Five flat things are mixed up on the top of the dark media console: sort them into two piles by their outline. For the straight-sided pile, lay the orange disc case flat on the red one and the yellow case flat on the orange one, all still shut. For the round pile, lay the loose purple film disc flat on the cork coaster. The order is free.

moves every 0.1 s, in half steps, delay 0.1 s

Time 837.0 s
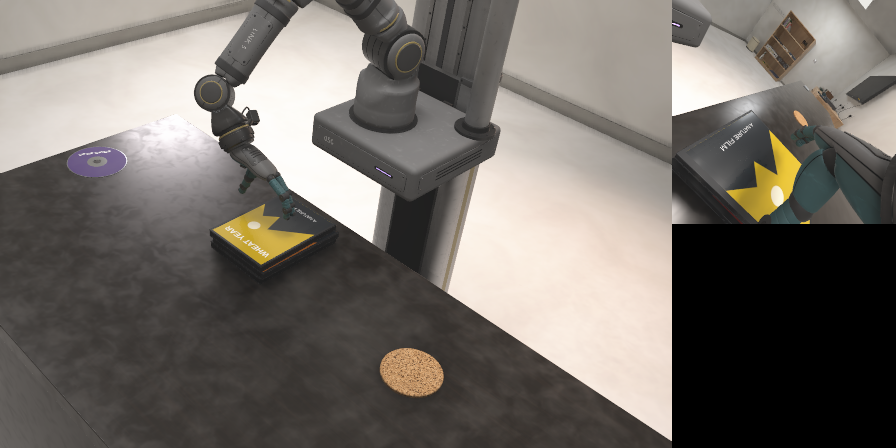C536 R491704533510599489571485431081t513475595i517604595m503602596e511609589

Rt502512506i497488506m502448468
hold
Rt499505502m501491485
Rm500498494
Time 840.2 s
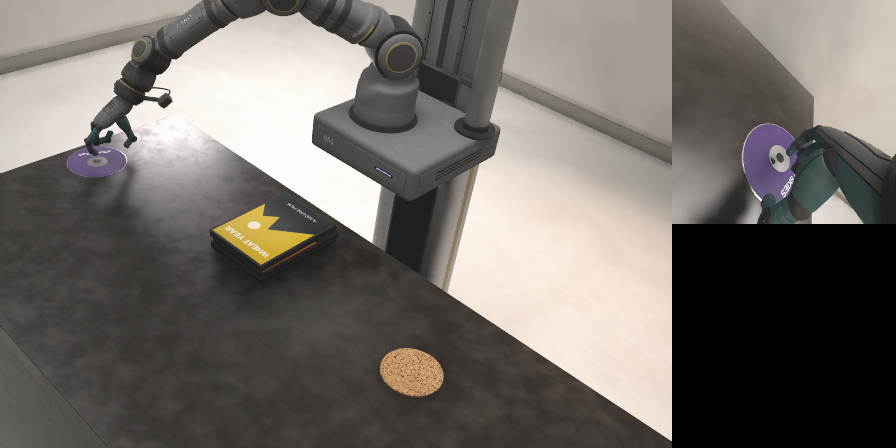C536 R408719590501600499418500442036t512506594i513573596m505537563e491627601

hold
hold
R500504500
R500508500
R500516500
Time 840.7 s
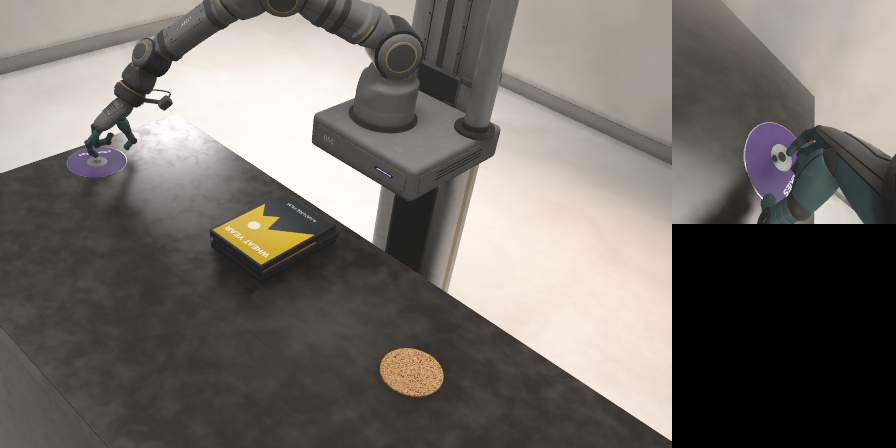C536 R408719590500600499418500442036t512506594i513573596m505537563e491627601

R500520500
R500520500
R500516500
hold
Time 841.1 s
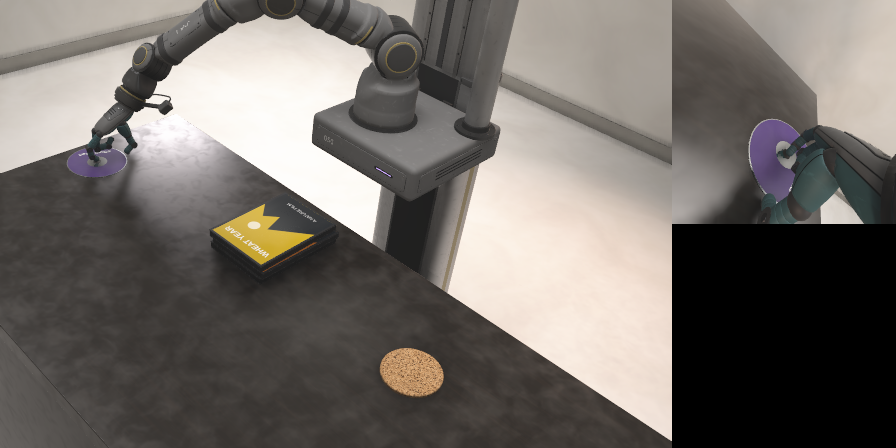C536 R408722590500600499418500442036t512506594i513572595m505537563e490629602

Ri500501500
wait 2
R500512498t500505497i500495497
R500516498
hold
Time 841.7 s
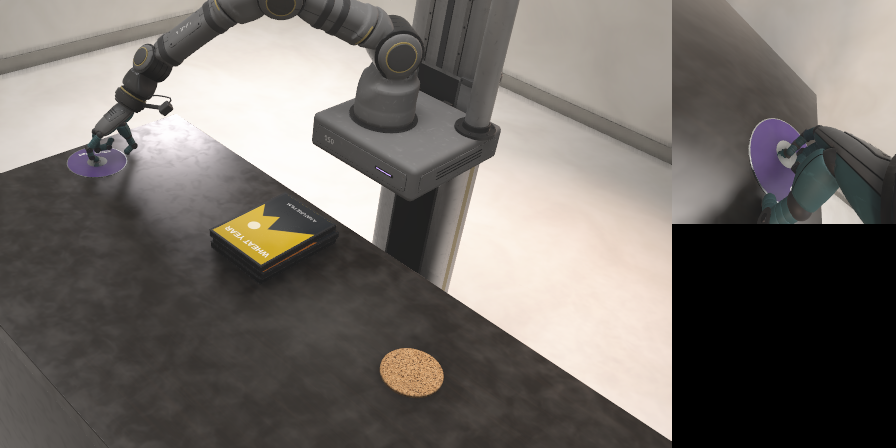C536 R408722590500600499418500442035t513507593i513573594m505537563e490629602

Rt501504499i501495499
Rt501504500
Rt500502500i500499500m500500499
Rt500505499i500497499m500500498
Rm500500497
hold
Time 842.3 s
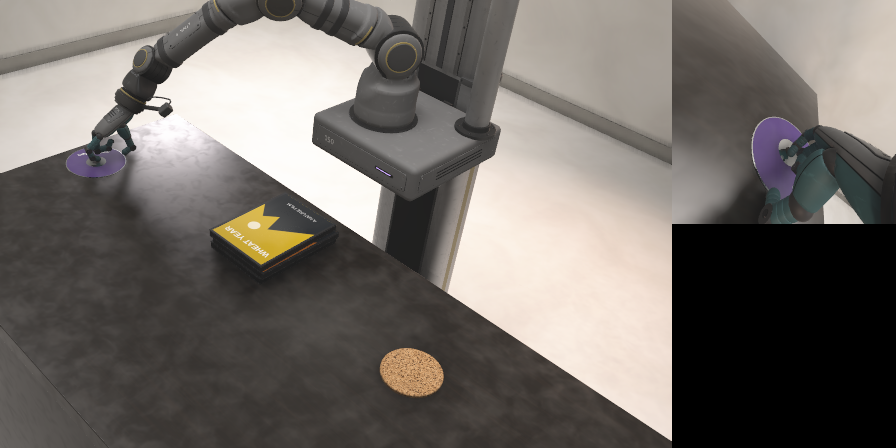C536 R408723590500600499418500442029t513511591i513569591m505537562e490630602

Rt501504500m500500497
R500506498
R500502498
R500496498m500500497
R500484498
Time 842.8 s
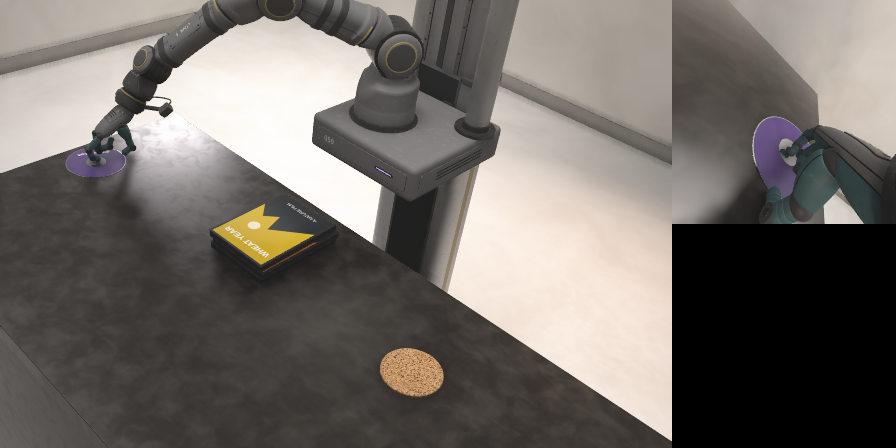C536 R408723590500600500418500442029t513512591i513570591m505537558e490630602

R502470496e512478501
R506452494e518466499
R511440489t500504499
R519430483
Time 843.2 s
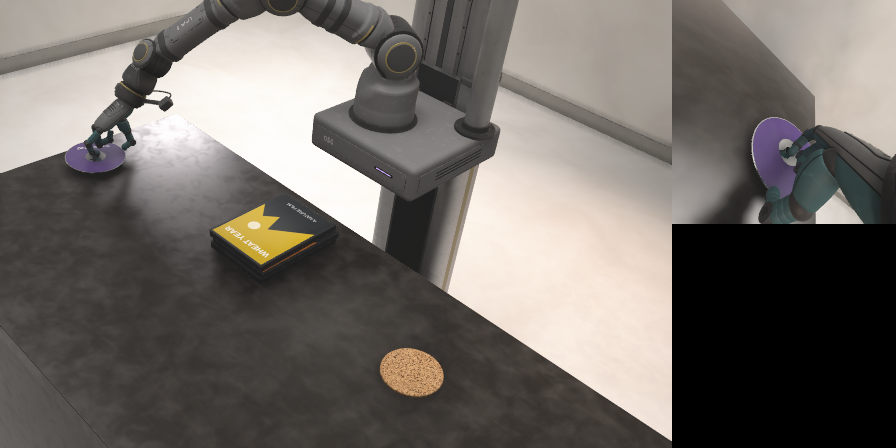C536 R409718590500600500418500442029t513512591i513570591m505537556e491627602

R529430474
R540434464500496500500
R555448451500492500500
R572462436500486500500
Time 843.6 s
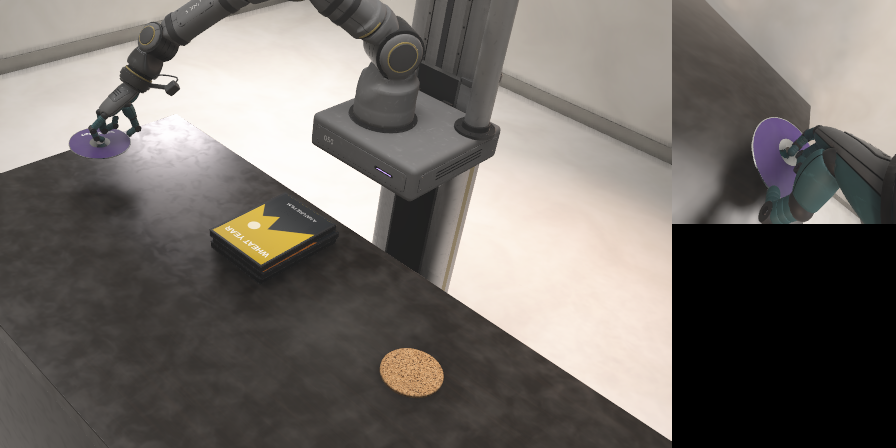C536 R413707585500600499419500442029t513512591i513570591m505537556e497619600

R588478421500482500500
R599488412500480500500
R605496406500478498500
R607498406500478498500e550462495
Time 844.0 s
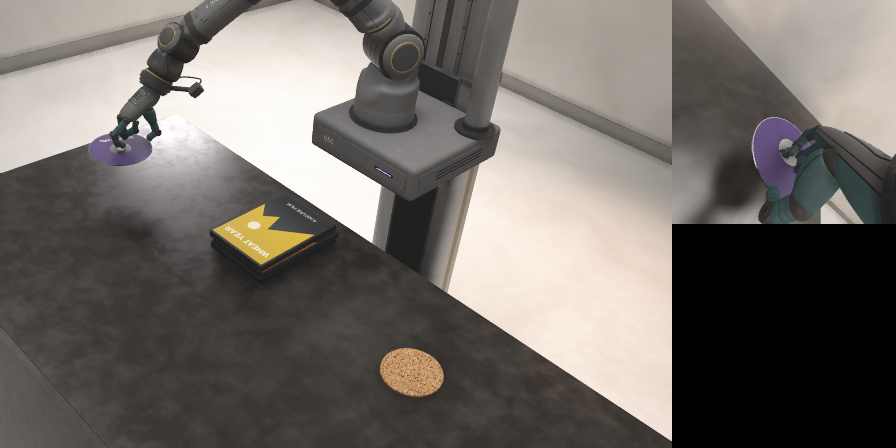C536 R427704573499600499425499434029t513512591i513570591m505537556e506610597

R609500404500478498500e546466497
R609500404500478500500
R609500404500478500500
R609500404500476500500
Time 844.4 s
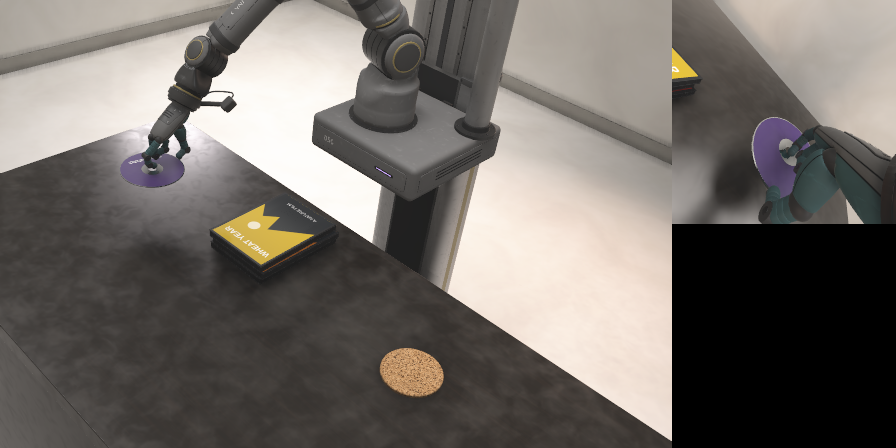C536 R445704557500600500433499426029t513512591i513570591m505537556e514604596

R609500404500476498500
R607500404500476498500
R607500404500478500500t499503499
R607500404500478500500
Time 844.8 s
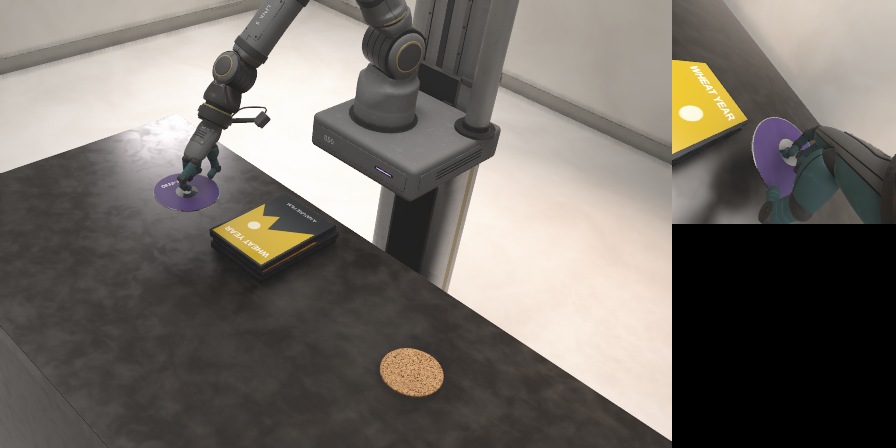C536 R462704542500600500444500417029t513512591i513570591m505537556e520600594

R609500406500478500500
R607498406500476498500
R607498406500476498500
R607498404500476498500
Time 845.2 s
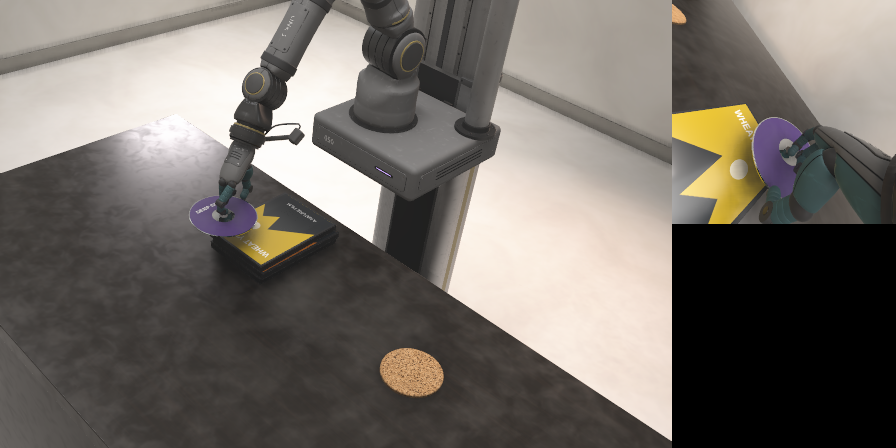C536 R480704526500600500454500411028t513512591i513570591m505537556e525599591

R607500404500478500500
R609500404498478500500
R607498404498478500500
R607496404498478500500
